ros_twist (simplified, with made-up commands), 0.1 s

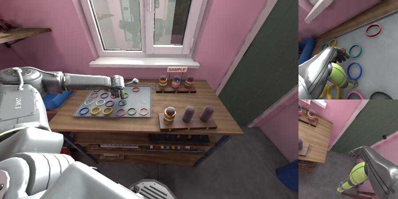R 450 -384 355, 0 0 -100, 100 0 0, 96, tips 15 -12 123, 21 106 124, 4 106 125, -13 107 122, -28 104 102. L 487 403 41, -1 0 -100, -64 -76 1, 74, tips 15 -2 125, 21 -91 125, 4 -91 125, -12 -92 121, -28 -93 108. Base. Head 23 43. Camera 98 32 510, 67 28 -68, 39 -92 0

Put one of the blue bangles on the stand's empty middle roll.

right_twist: {linear: {x: 0.000, y: 0.000, z: 0.000}, angular: {x: 0.00, y: 0.00, z: 0.00}}
right_gripper: {position: 0.096}
right_thumb: {thumb_x: 0.000, thumb_y: 0.000, thumb_z: 0.000}
right_index: {index_x: 0.000, index_y: 0.000, index_z: 0.000}
right_middle: {middle_x: 0.000, middle_y: 0.000, middle_z: 0.000}
right_ring: {ring_x: 0.000, ring_y: 0.000, ring_z: 0.000}
right_little: {little_x: 0.000, little_y: 0.000, little_z: 0.000}
left_twist: {linear: {x: -0.005, y: -0.004, z: -0.040}, angular: {x: 0.00, y: 0.01, z: 0.05}}
left_gripper: {position: 0.073}
left_thumb: {thumb_x: 0.000, thumb_y: -0.019, thumb_z: 0.000}
left_index: {index_x: 0.000, index_y: 0.025, index_z: 0.000}
left_middle: {middle_x: 0.000, middle_y: 0.025, middle_z: 0.000}
left_ring: {ring_x: 0.000, ring_y: 0.025, ring_z: 0.000}
left_little: {little_x: 0.001, little_y: 0.035, little_z: -0.003}
cmd_vel: {linear: {x: 0.000, y: 0.000}, angular: {z: 0.00}}
head: {pan: 0.00, tilt: 0.00}
